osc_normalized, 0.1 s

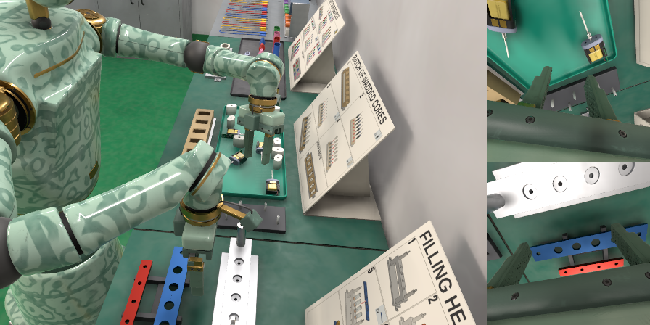R 508 -355 100, 0 0 -100, 0 -100 0, 110. L 594 -5 90, -2 -27 -96, 78 -60 16, 46. Base. Camera 581 -816 678, -2 80 -60, 100 6 5

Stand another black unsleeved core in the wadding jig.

[0.000, 0.000, 0.000, 0.000, 0.000, 0.000, -1.00, 0.045, -0.007, 0.009, -0.064, 0.064, 0.161, 0.16, 0.000, 0.000, 0.000]
